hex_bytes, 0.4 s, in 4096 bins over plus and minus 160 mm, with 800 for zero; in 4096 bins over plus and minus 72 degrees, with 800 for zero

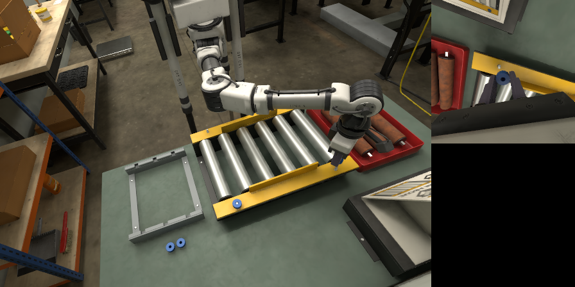R 273 602 409, -1 100 0, -66 0 -75, 27. Base. Camera 768, -11 76 64, 99 15 0

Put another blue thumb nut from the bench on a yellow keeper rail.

8327AC7FE8098047D6CC7800800800
